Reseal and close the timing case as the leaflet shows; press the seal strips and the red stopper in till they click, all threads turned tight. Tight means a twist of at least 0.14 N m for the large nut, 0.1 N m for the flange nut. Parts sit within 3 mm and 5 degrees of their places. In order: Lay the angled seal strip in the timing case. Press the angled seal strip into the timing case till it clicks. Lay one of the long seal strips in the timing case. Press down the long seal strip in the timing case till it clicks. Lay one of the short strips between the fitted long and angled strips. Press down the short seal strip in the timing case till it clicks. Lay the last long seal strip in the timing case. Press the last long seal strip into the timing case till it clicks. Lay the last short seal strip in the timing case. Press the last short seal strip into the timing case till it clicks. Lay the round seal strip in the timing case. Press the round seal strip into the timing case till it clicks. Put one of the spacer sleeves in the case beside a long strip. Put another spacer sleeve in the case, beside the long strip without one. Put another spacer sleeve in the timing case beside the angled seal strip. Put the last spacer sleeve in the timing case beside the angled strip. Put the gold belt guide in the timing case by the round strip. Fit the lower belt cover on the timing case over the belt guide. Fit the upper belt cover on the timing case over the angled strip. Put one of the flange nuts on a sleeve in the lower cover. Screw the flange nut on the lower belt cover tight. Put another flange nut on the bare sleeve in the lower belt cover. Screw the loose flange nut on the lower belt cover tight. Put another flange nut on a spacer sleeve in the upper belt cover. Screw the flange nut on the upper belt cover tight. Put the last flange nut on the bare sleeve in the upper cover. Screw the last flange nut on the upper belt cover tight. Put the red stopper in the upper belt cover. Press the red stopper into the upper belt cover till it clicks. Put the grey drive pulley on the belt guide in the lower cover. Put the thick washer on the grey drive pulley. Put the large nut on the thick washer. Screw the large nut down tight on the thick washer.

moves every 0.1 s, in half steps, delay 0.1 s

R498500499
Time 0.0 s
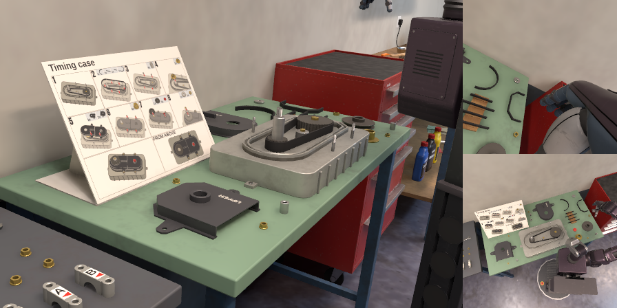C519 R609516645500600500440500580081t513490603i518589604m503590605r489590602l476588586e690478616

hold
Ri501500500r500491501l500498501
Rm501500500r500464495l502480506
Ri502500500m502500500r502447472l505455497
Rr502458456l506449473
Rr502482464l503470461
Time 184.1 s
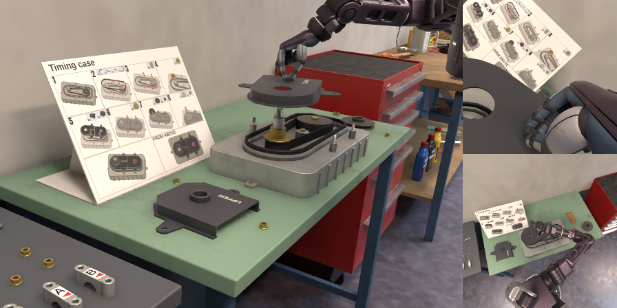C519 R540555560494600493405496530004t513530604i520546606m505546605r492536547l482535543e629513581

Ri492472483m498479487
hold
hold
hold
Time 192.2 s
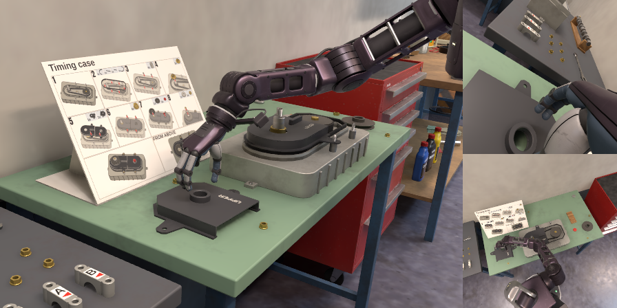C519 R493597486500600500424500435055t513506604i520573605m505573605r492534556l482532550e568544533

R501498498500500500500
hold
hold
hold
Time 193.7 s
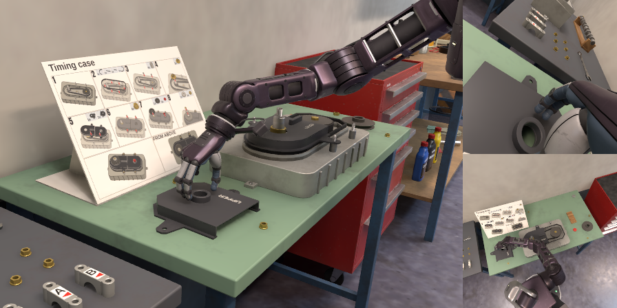C519 R493602486500600500425500434055t513506604i520573605m505573605r492534556l482532550e568545532

hold
hold
hold
R501500498t500506500i500494500m500495500
hold
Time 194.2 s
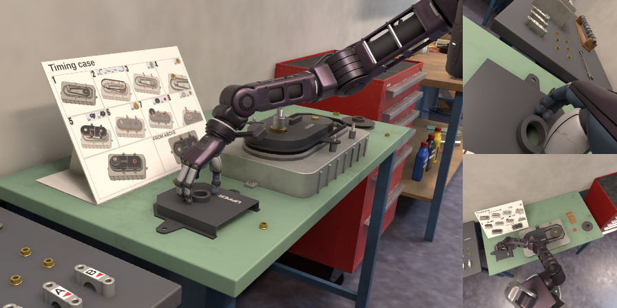C519 R494603486500600500425500434054t513506604i520573605m505572605r492534556l482532550e568546531

R501502498t500506500i500494500m500495500
Rt500505500i500495500m500495500
Rt500504500i500495500m500495500
Rt500504500i500495500m500495500
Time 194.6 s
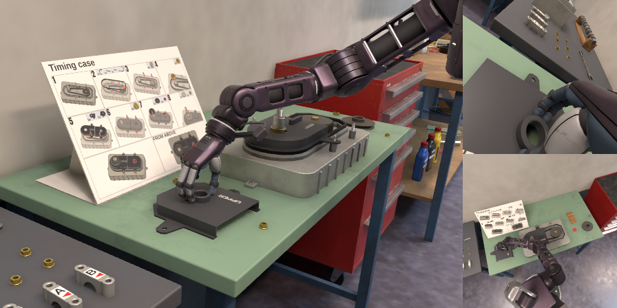C519 R494603486500600500425500434040t513513604i520565605m505566605r492534556l482532550e568546531

Rt500499500i500501500m500495500
Rt500502500i500499500m500499500
Rt500508499i499497500m500497499r500500499
Rt501515498i499493499m500495498r500500497l500500498
Rt501516497i499493499m500493498
Ri499492498m500492498l501500498
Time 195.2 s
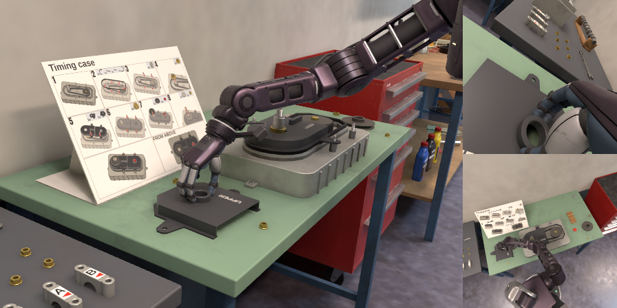C519 R494603486500600500425500434036t513515604i520563605m505564605r492534554l482532549e568546531

Rr500500498l501501498
Rr500500498
Ri500492499r500500498l500500498
R500484500500504500500
R502458501500508500500r499500498l500500498
R505424507499516502500
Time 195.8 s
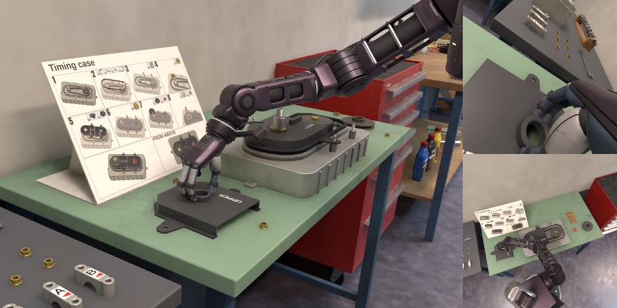C519 R494602486500600500424500435035t513515604i521562605m506564605r492534550l483533545e568546531

R514398517500524500500t501515497r500500498
R526388535500532500500
R536390548500534500500
R544402560500534500500
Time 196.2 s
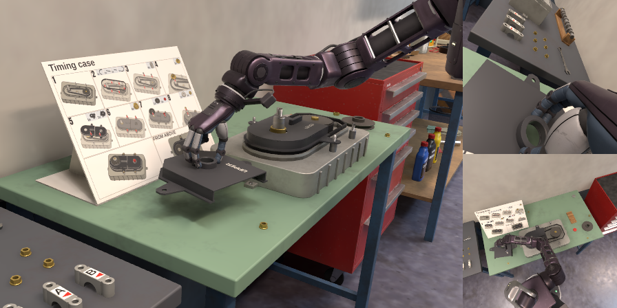C519 R497584491500600500415500448035t513515604i521562605m506564605r492534549l482533544e571543539

R550412571500534500500e536472572
R556420580501534498500e539452584
R559430586501534498500e543430596
R562440588500534497500e550420596
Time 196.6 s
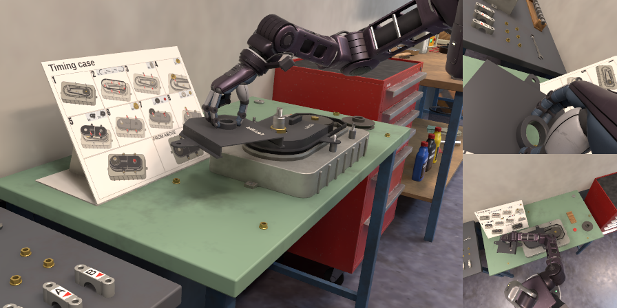C519 R506568505499600500405500468035t513515604i521562605m506564605r492534548l482533544e577538553

R565448591498534499500e561420590
R567456595498534499500e572430579
R570460597501534498500e583442566
R570466600501534498500e592452556
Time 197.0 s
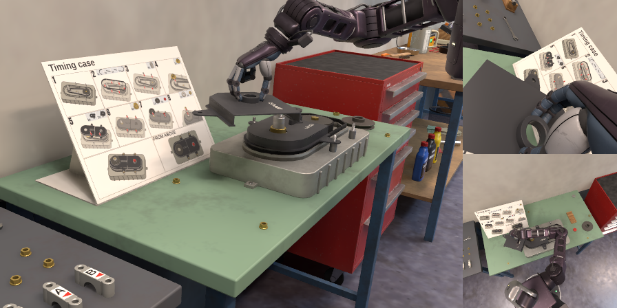C519 R517559522499600499401499490035t513515604i521562605m506564605r492534548l482533544e588524569

R569472599501532498500e597456547
R569480599500532497500e602456540
R570484600500534497500e602448533
R570488600501534498500
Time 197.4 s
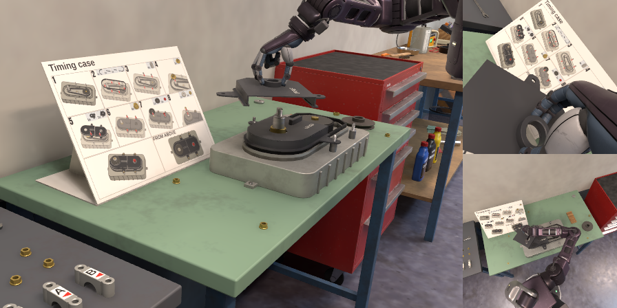C519 R530554541500600500401500511035t513515604i521562605m506564605r492534548l482533544e606516579

R570492600500534500500
R570500600500534500500
R569506602501534498500t502515497r500501499l500501499
R567514600501534498500
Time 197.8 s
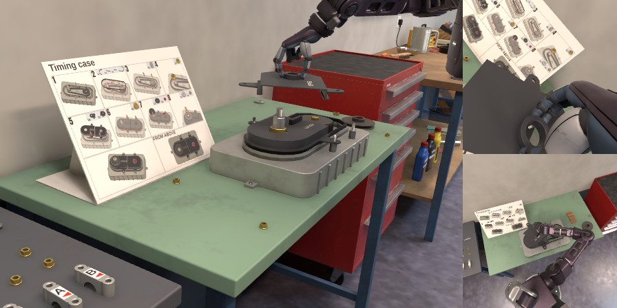C519 R544553561500600499406500533035t513515604i521562605m506564605r492534548l482533544e625505582

R567522600501534498500
R567532598501534498500
R564542592501534498500i498493499r499501499l500501500
R557556584500534500500
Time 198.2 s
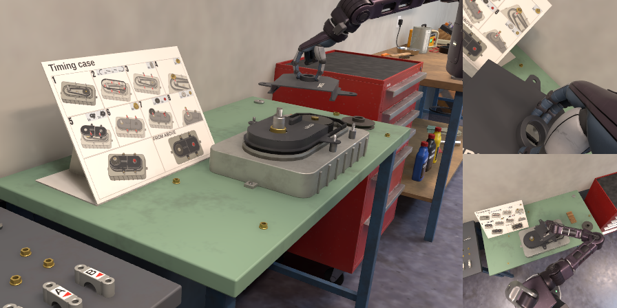C519 R556558580501600500415501553035t514515604i521562605m506563605r492535548l482534543e638495581

R548572571502532501500
R536576551502528501500
R521570528501522498500
R509548510501514498500
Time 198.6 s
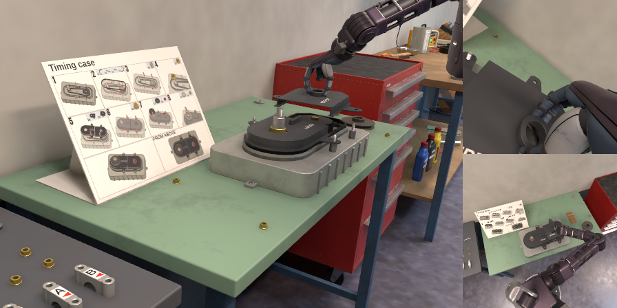C519 R565571593500600500427500569035t514515604i520562605m505563605r491536547l482535543e641493580

R502524501
hold
hold
hold
hold
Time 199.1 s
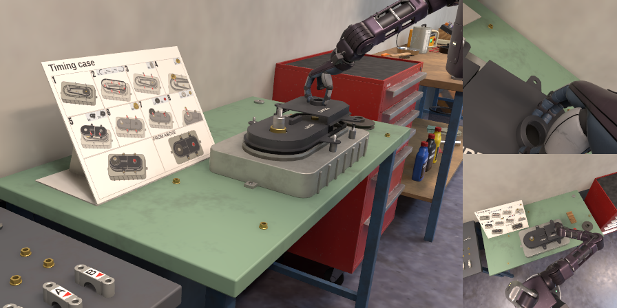C519 R566576594501600500430500572035t514515604i520562605m505563605r491536547l482535543e639496581

hold
R497498497t499515497m500493499r500501500
R497498497499502502500
hold
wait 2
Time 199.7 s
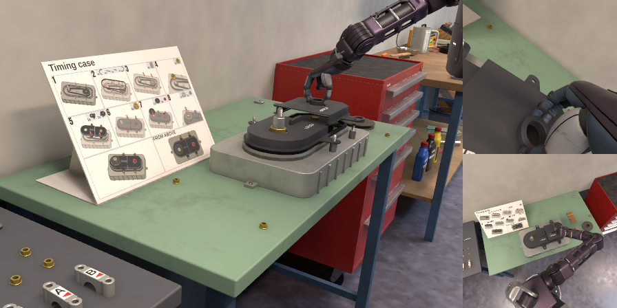C519 R565576594500600499431500572035t512515604i520562605m505564606r491536547l482535543e639496581

R501500498502498501500
R501504498503496503500
R501508498
R500508497
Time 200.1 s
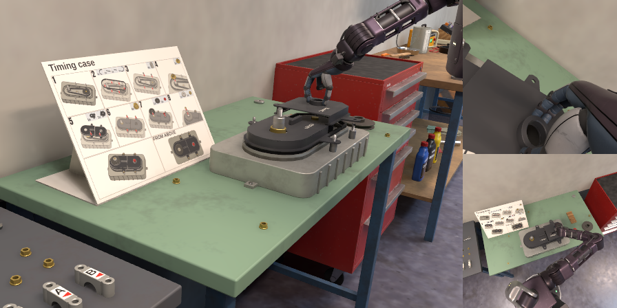C519 R565577594499600500430499572035t512515604i520562605m505564606r491536547l482535543e639496581

R500508497
R500510497
R500510497
R500510497
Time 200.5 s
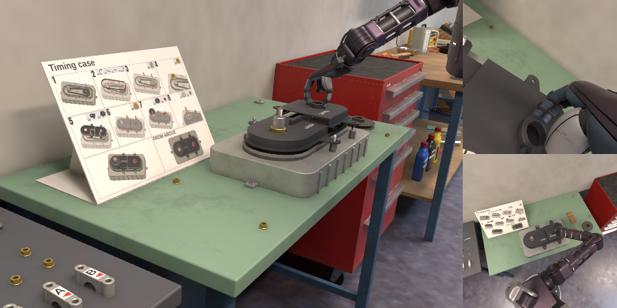C519 R565578594499600501430499571035t512515604i520563605m505564606r491536547l482535543e639497581

R500510497
R500510497
R500510497
R500510497t502515497i500492498
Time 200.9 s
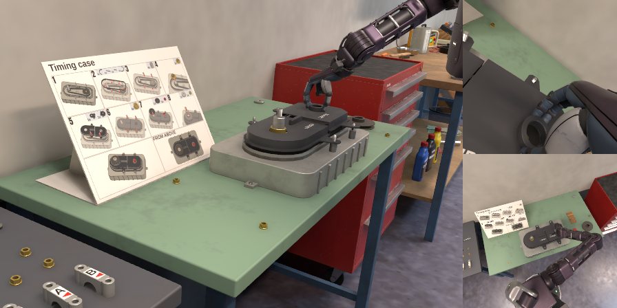C519 R565581594499600501430499571035t512515604i520563605m505564606r491536547l482535543e638498581

hold
hold
R498500499
hold
hold
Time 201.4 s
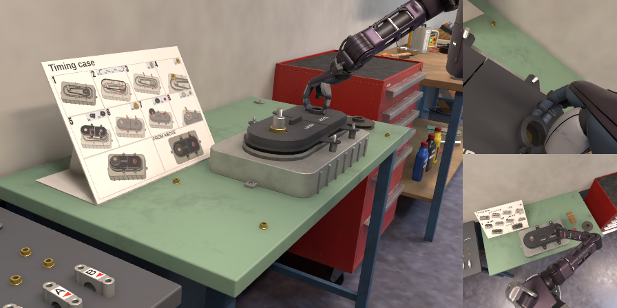C519 R565582594499600501430499571035t513515604i521562605m506564606r491536547l482535543e637499581

R500500497t501511498i499494499m499494498
R498498496t500504500i500498500m500498500
R493482486t500499500i500501500m500501500
R485464472t500497500i500503500m500503500
R466462443t500495500i500505500m500505500
R451474418t500494500i500507500m500507500r500498502l500498502
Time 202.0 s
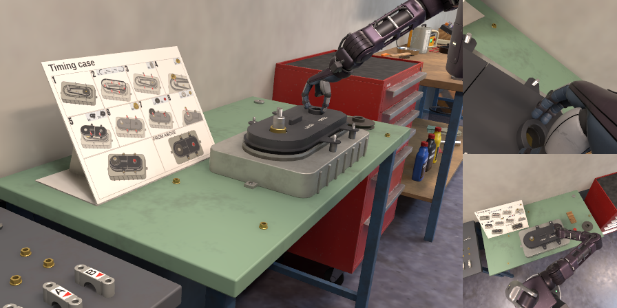C519 R564580592499600501430499571038t513514604i521563605m505565606r491536547l482535543e637499581

R441490402m500505500r500499502l501498503
R440498403i499503500r500498505l500499504
R450504419m500500499r500500504
R463508441r500500502l500500502
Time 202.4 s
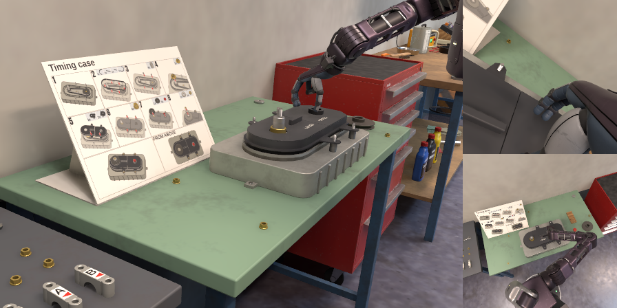C519 R555577576499600501430499571050t513508604i520570605m505572606r491535550l482533546e630507582

R481506466i500501500r500500502
Rl500500501
Rr500500502l500500501
Rl500500501
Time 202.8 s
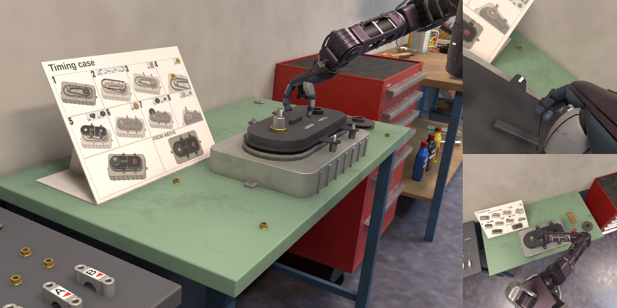C519 R550578568499600501430499571051t513508604i520571605m505571605r492534553l482533548e624513581

R500500497r500500501l501500501
Rt500499500i500501500m500499500
Rt500495501i499505501m499489496
Rt500489500i496512500m499473483
Rt500485499i494515499m500469468l500500501
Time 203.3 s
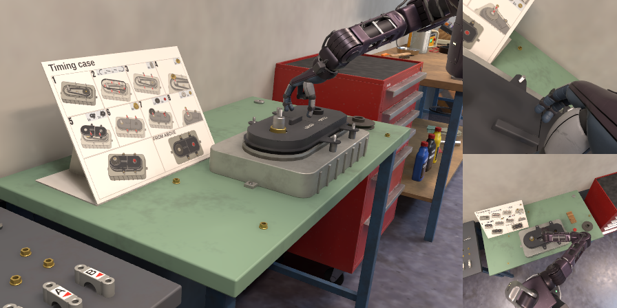C519 R550578568499600501430499571053t513504605i519575606m505563602r492534555l482533549e624513581

Rt500487498i494511498m501480465
Rm501492477r500499501
Rm500499491
Rm500500497
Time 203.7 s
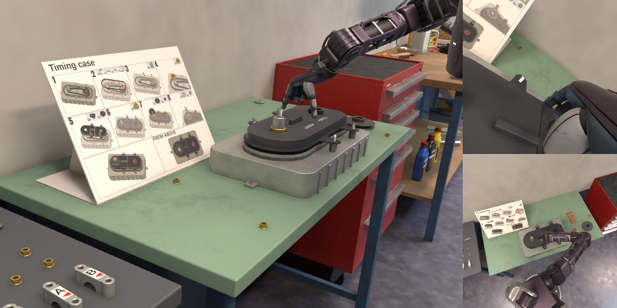C519 R550578568499600501430499571060t513490603i513589604m505537565r492534555l482533550e624513581

Rm500500498
hold
R500494497502498501500t500506501i500494502
R498474493502490501500t500512498i500489496
R497452482500482500500t500515492i500488494
R489438457500472500500t500514487i500489486
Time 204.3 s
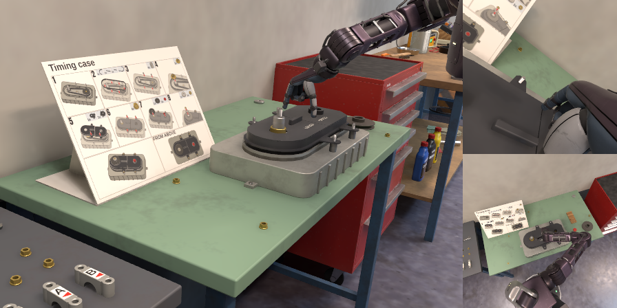C519 R550576568498600501428498570051t513496604i512581605m505537562r492533556l482533550e625512581

R481442427500464500500t500510489i500490489
R474462403500460500500t500510494i501490494
R472488390500458497500t501511498i501490499e450530495
R471510388500458497500t501505500i501495500
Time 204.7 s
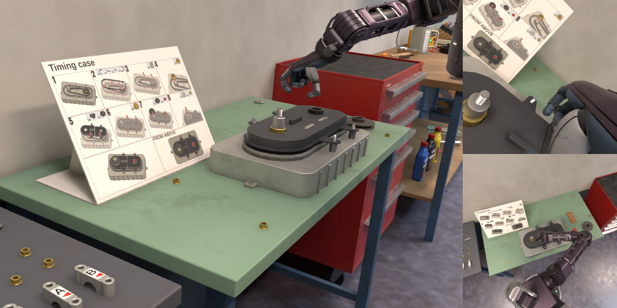C519 R547566556498600501415498553027t513512591i513566592m505537562r492533556l482533550e623511581

R470522389500458500500i501495500
R470532389500460500500t500499500i501496500
R473536392500460500500t500500499i500497500
R475540393500460500500t500503500
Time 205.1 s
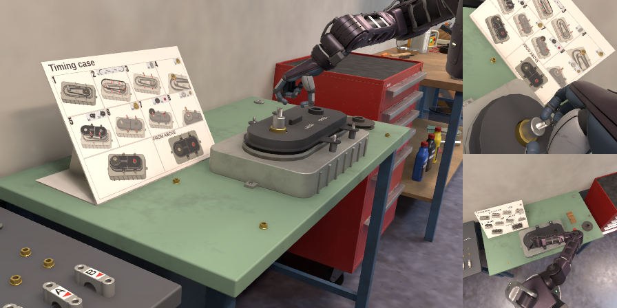C519 R541569536499600501404499528018t514517591i514559592m505537562r492533556l482533550e611520578

R475544393500458500500t500501500i500499500e440548463
R473548395498460499500t500503499i501496498m500500499r500501499l500500499
R472550396498460499500t500502500i500500499m500500501l500499500
R474552397500460500500t500503499i500498499m500500499r500500499
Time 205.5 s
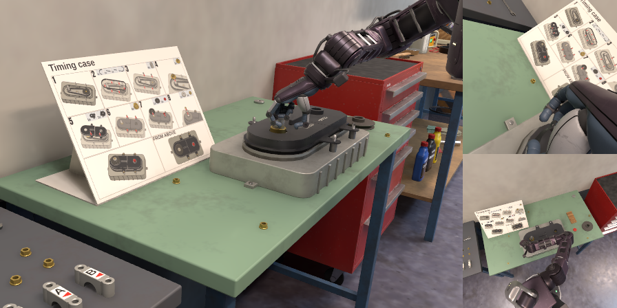C519 R536578516499600501400499502015t514519590i515556591m505537562r492534556l482533550e599530571

R475554399500458500500t500501500i499502501m500500501r500500501
R477556400500458500500r500500501
R475558401500460500500e447530445
R475558401499460502500
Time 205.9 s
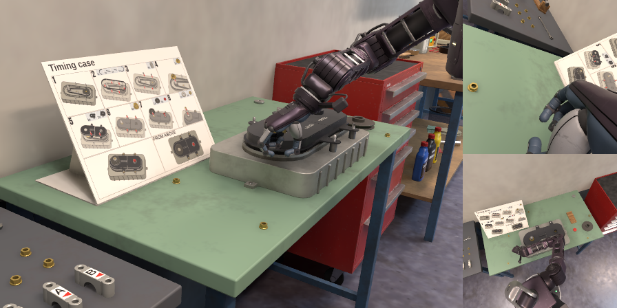C519 R532588497500600501403500476013t514522590i514557591m505536563r492534556l482532550e589539561

R476560404499460502500l500501500
R478562411500462500500
R480560421500464500500
R485552440500472500500
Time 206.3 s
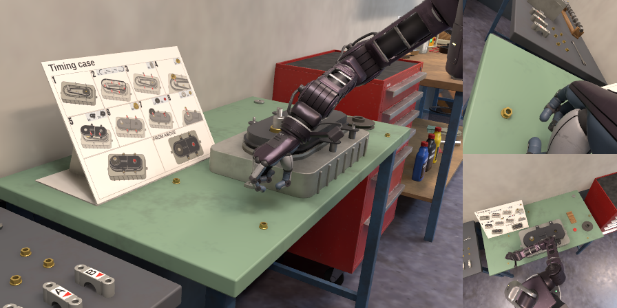C519 R527600480500600500412500452013t514522590i514557591m505537563r492534556l482533550e580544549

R491540461500480500500
R497524482500490500500
R499508492
hold
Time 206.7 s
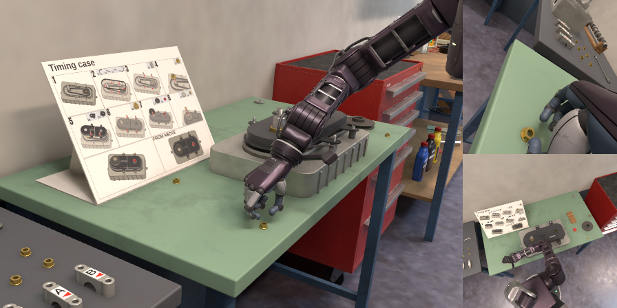C519 R525608471500600501421500439013t514522590i514557591m505537563r492534556l482533550e575546542

hold
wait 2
R501500498
R503502500
hold
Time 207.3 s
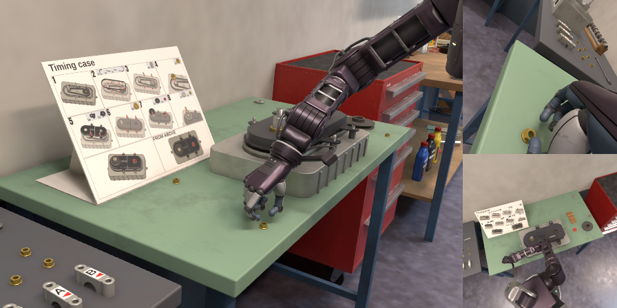C519 R525608471500600500421500439013t514522590i514557591m505537563r492534556l482533550e575546542

hold
hold
R498510499500498500500
R498520499
R500526500
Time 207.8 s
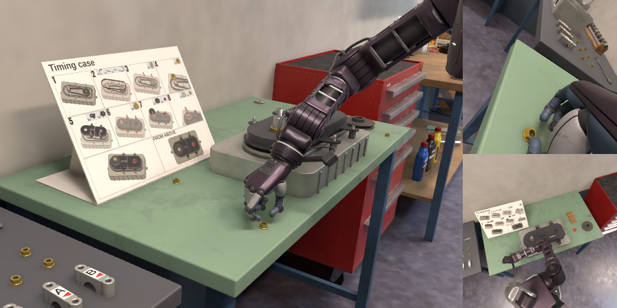C519 R525608471500600500421500439013t514522590i514557591m505537563r492534556l482533550e575546542

R501520498
R501512498
hold
hold
